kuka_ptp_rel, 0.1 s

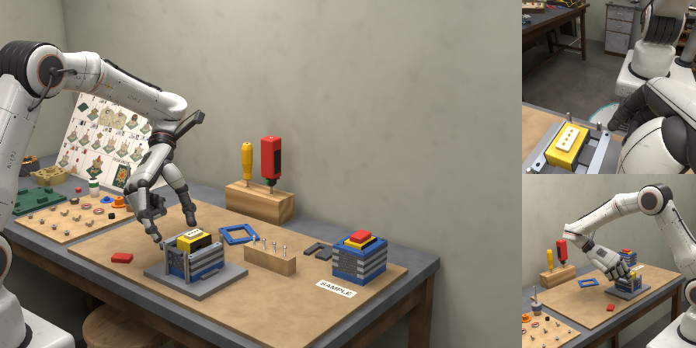R joints -8 27 92 -65 130 155, 491 -64 914, -1 -49 -87, -100 3 0, 53, tips 22 15 176, 21 117 178, 9 62 106, -14 57 94, -30 56 85. Torso joints 407. Base. Camera -414 -1049 1496, 73 59 -33, 62 -78 -2

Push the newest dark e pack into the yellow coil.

PTP_REL {A1 0.80, A2 -0.38, A3 0.16, A4 3.02, A5 -1.38, A6 -1.16}
GRIP(45.1)
SET_thumb({thumb_x 0.0, thumb_y 1.5, thumb_z 0.0})
SET_index({index_x 0.0, index_y -1.3, index_z 0.0})
